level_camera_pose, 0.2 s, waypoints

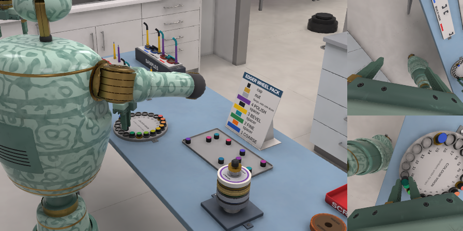R -189 852 1503, -1 100 0, 38 1 93, 19. L -679 574 1783, 0 100 0, 98 0 -20, 110. Base. Camera 911, 0 47 88, 100 0 0
R453713626499600500538501593019 L330644696500600500598500480110 B500500500

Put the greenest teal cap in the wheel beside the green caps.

R453717626499600500538501593000 B500500501
